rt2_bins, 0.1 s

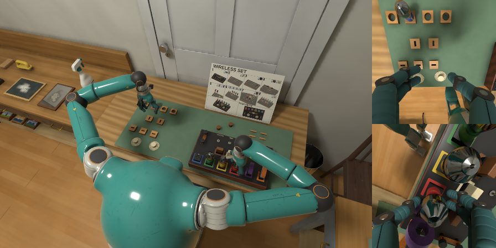R 320 -266 120, 2 1 -100, 86 51 2, 48, tips 0 -34 145, 12 32 146, -12 30 146. L 444 260 212, -1 -1 -100, -6 -100 1, 52, tips 0 36 146, 12 -34 147, -12 -34 147. Base. Camera -133 -262 1118, 50 27 -82, 36 -93 -8

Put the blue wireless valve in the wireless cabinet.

0 128 128 142 128 127 126 152 128 128 128 128 128 128 128 128 128 141 135 126 128 128 162 150 128 128 128 128 128 128 128 128 128 128 128 128
